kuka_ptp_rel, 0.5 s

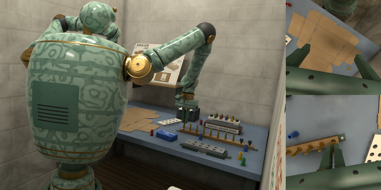R joints -16 132 -14 119 124 -41 51, 380 -434 865, 0 1 -100, 32 95 1, 7. L joints 140 11 -97 108 157 -97 121, 349 -16 1093, 0 0 -100, 0 100 0, 110. Torso joints 258. Base. Camera -804 -456 1203, 96 21 -18, 23 -97 7

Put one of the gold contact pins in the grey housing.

R: PTP_REL {A1 22.39, A2 1.71, A3 -18.49, A4 8.94, A5 2.69, A6 -3.70, A7 -6.91}
R: GRIP(0.5)
L: PTP_REL {A1 -0.05, A2 -0.01, A3 -0.03, A4 -0.08, A5 -0.01, A6 -0.03, A7 -0.06}
